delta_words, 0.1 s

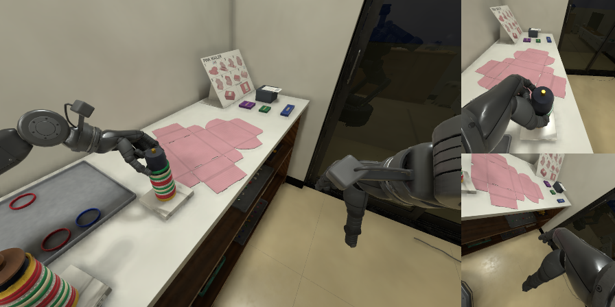R 193 289 215, 0 100 0, 0 0 100, 96, tips 15 -12 123, 21 106 124, 4 106 125, -13 107 122, -28 104 102. L -202 319 384, 61 78 -15, -24 0 -97, 36, tips 15 -13 125, 15 -83 126, 6 -43 69, -10 -41 61, -21 -40 55. Base. Camera 1267, 0 60 80, 100 0 0

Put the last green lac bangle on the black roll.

R tipaway 0 L down 8 tipaway 0 close 14t501497500i500503500m500500500r500500500l500500500 B500500500
